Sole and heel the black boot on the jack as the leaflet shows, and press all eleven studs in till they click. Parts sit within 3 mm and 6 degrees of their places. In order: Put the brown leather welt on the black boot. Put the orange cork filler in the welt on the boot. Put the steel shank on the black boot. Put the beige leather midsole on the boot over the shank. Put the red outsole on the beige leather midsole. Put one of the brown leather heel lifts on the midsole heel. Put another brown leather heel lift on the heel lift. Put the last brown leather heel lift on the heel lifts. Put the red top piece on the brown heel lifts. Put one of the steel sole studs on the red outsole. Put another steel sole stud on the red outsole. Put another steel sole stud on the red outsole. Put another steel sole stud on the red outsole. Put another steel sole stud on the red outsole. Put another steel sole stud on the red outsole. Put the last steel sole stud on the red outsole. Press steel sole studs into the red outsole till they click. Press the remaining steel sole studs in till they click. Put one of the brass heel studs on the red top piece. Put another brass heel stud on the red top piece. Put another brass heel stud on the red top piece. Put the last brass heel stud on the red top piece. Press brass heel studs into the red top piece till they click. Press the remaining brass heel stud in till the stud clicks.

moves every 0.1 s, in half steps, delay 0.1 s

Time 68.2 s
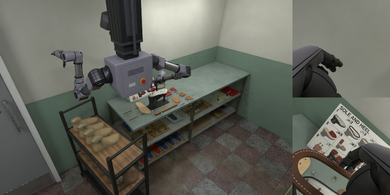C533 R514749684498600504441496581079t515498625i524591625m505593625r488543555l472540551e578670606 L322627595447575539545564438096t515512623i526395624m505394625r484394622l460398603e362686556

R516534511
R506526505502504499500
R501514502
hold
hold
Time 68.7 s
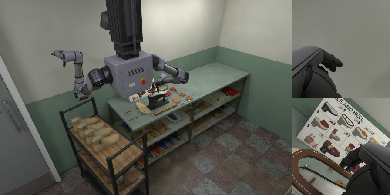C533 R516756686499600505447495585079t515498625i524591625m505593625r488543555l472540551e574678601 L322627595447575539545564438096t515512623i526395624m505394625r484394622l460398603e362686557

hold
R500504500502498496500
R498512501504498492500
R498524501
R499532498502500496500
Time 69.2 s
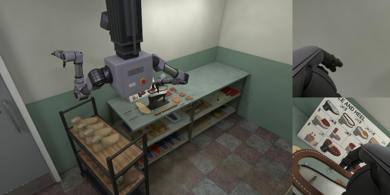C533 R516757686501600506446496584079t515498625i524591625m505593625r488543555l472540551e572681600 L322627595447575539545564438096t515512623i526395624m505394625r484394622l460398603e362686557

R500532500
R500528500
R500522500
R500514500
hold
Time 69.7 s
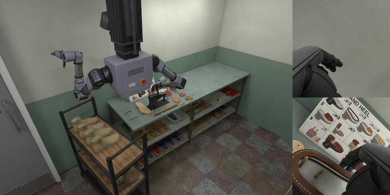C533 R516764686503600507446496584079t515498625i524591625m505593625r488543555l472540551e566689596 L322627595447575539545564438096t515512623i526395624m505394625r484394622l460398603e362686557

hold
R500500500
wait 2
R500502500
R500506500
R499510498
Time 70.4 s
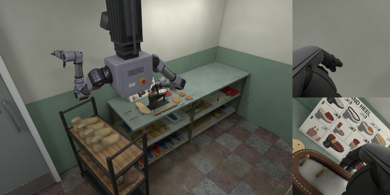C533 R516765686503600507446496584079t515498625i524591625m505593625r488543555l472540551e566690596 L322627595447575539545564438096t515512623i526395624m505394625r484394622l460398603e362686557

R499510498
R500510500
R501508502
hold
R500502500
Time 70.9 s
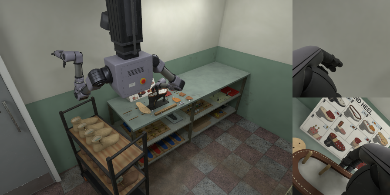C533 R516768686503600507446496584079t515497625i524591625m505593625r488543555l472540551e564692595 L322627595447575539545564438096t515512623i526395624m505394625r484394622l460398603e362686557

hold
hold
Rt500518501i500492500m500491499
Rt500506501i500497500m500497500
Rt500499500i500501500m500501500
hold
Ri500501500m500501500
Rt500500501i500501500m500501500
Rt500498500i500503500m500503500
Rt500497500i500503500m500503500
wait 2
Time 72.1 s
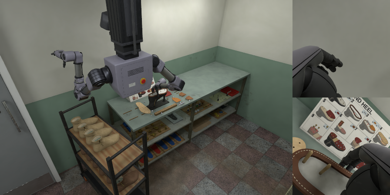C533 R516768686503600507446496584089t515492624i525595625m505597625r488543555l472540551e564692595 L322627595447575539545564438096t515512623i526395624m505394625r484394622l460398603e362686557

Ri500503500m500503500r500499503l500499503
Ri500505500r500499505l500499504
R500498500t500501500r500499506l500499505
R500492500r500499505l500499505
R500482500r500499505l500499504
R500468500r500499504l500499503
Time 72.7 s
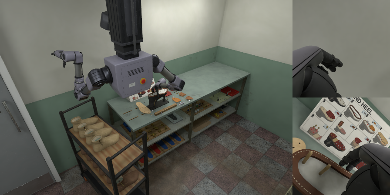C533 R516767686503600507446496584093t515493624i525600625m505600625r488541562l473538557e565691595 L322627595447575539545564438096t515512623i526395624m505394625r484394622l460398603e362686557

R501456502r500499503
R500458500
R500468500
R499482498
hold
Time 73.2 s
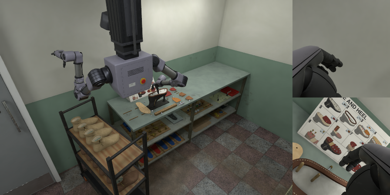C533 R516758686503600507446496584093t515493624i525600625m505600625r489540566l473538559e571684598 L322627595447575539545564438096t515512623i526395624m505394625r484394622l460398603e362686556

R500500500500498500500
hold
hold
R499492508497492500500t500502500i500498500m500498500
R497484520492482499500t500506500i499494500m500495500
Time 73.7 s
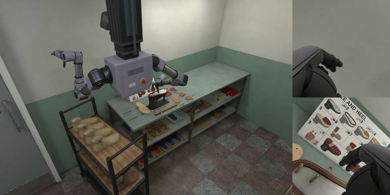C533 R516757686503600507445496584093t515493624i525600625m505600625r489540566l473538559e571682599 L322627595447575539545564438096t515512623i526395624m505394625r484394622l460398603e362686557

R498474534488470497500t500509500m500491500
R497470540483464498500t500505500i500495500m500495500
R497466540483462498500t500505500i499495500m500495500
R495466536483462498500t500504500i500497500m500498500
R495474529486470498500t500514501i500493501m500493500r500500498l500500499
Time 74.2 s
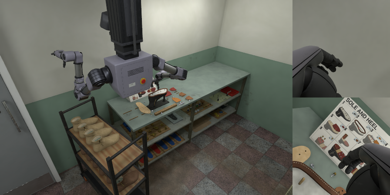C533 R516751694504600497426505567077t515501624i525593625m505593625r489540566l473538559e571674613 L322627595447575539545564438096t515512623i526395624m505394625r484394622l460398603e362686557

R496482521490478500500t500501500i500498500m500498500r500500501l500500501
R497490510494488499500r500500501
Rl500500501
Ri500501500
hold
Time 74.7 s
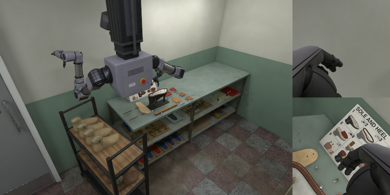C533 R515747698507599491416511553070t515504625i524589625m505589625r489540566l473538560e566675620 L322627595447575539545564438096t515512623i526395624m505394625r484394622l460398603e362686557

hold
B498498502
B494495505
B490490509
B486486513
B482482518
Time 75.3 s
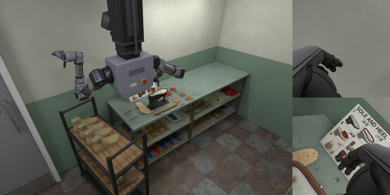C533 R516747698507599491415511552071t515504624i524589626m505589625r489540566l473538560e570675622 L325627592446575538546564439096t515512623i526395624m505394625r484394622l460398603e367686553

B477479522
B473475525
B470471528
B467467532
B463464536
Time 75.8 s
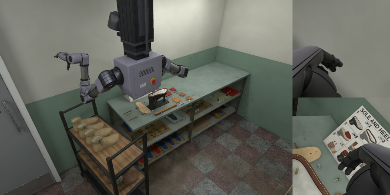C533 R520747699508599491411511544071t515504624i524589626m505589625r489540566l473538560e580676628 L338627576443575534551564443096t515512623i526395624m505394625r484394622l460398603e385686541

B460461538
B457457541
B456455543
B454453545
B451451548
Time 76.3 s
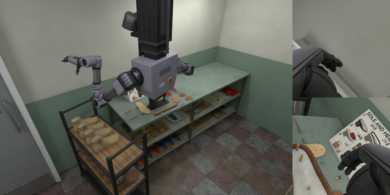C533 R526747701509599492406511532071t515504624i524589626m505589625r489540566l473538560e593676637 L361627556440575526558564450096t515512623i526395624m505394625r484394622l460398603e409686528

B449448550
B448447551
B447447551
B445445553
B445444554
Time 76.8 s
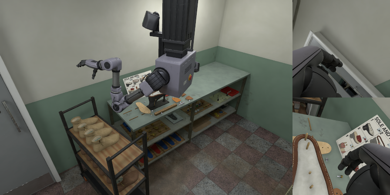C533 R533747705510599494401511513071t515504624i524589626m505589625r489540566l473538560e614676657 L401627530436575514567564462096t515512623i526395624m505394625r484394622l460398603e458686511

B446444553
B446445553
B445444553
B445444553
B448447551
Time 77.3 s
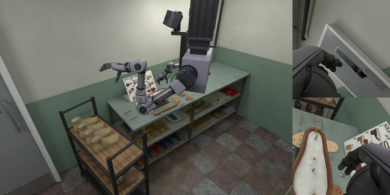C533 R540747709511599496401511496071t515504624i524589626m505589625r489540566l473538560e626676675 L440627515434575502572564475096t515512623i526395624m505394625r484394622l460398603e495686506

B450449550
B451451548
B452452546
B454454544
B457457542
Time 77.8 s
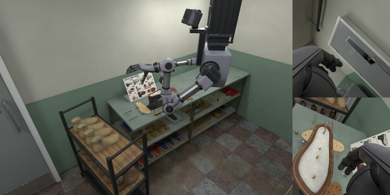C533 R546747716512599498403511478071t515504624i524589626m505589625r489540566l473538560e637676697 L482627506435575491576564488096t515512623i526395624m505394625r484394622l460398603e537686507

B460460539
B462463536
B465466533
B468469531
B472473527
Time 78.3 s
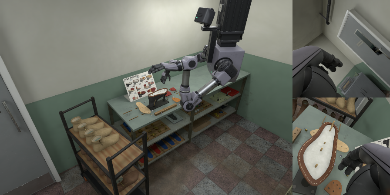C533 R549747721512599500407511465071t515504624i524589626m505589625r489540566l473538560e642676715 L515627505437575482577564499096t515512623i526395624m505394625r484394622l460398603e570686514

B476476524
B479480519
B483484515
B488488512
B492492508
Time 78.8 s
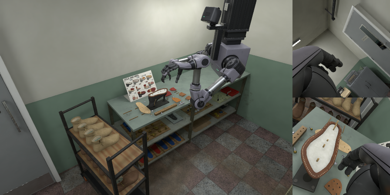C533 R551747725512599501410511458071t515504624i524589626m505589625r489540566l473538560e644675726 L534628506438575477577564505096t515512623i526395624m505394625r484394622l460398603e588686519

hold
hold
hold
hold
hold
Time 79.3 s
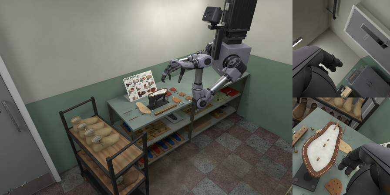C533 R551747725511599501411511457071t515504624i524589626m505589625r489540566l473538560e644675728 L537627506439575476576564506096t515512623i526395624m505394625r484394622l460398603e591686520

R519504498500498503500
R540510497496494505500
R562526496495490506500
R564546494493490508500
R562572493495490506500
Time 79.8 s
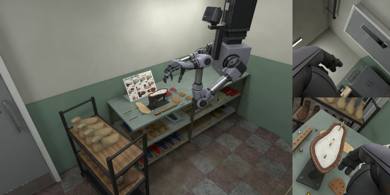C533 R558750725508600500412507453071t515504624i524589626m505589625r489540566l473538560e649667732 L537628507439575476577564506096t515512623i526395624m505394625r484394622l460398603e591686520

R556592495496492508500
R548604494496494505500
R540604497496494505500
R533604497498494504500
R533600497498494504500
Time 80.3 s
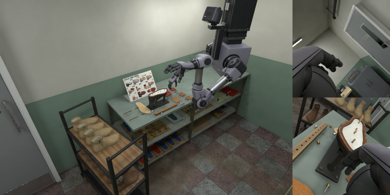C533 R572775723502600496416499446071t515504624i524589626m505589625r489540566l473538560e655684721 L537627507439575476577564506096t515512623i526395624m505394625r484394622l460398603e591686521

R526586495
R522568499500496503500
R513546500
R508530501
R504514499500500500500
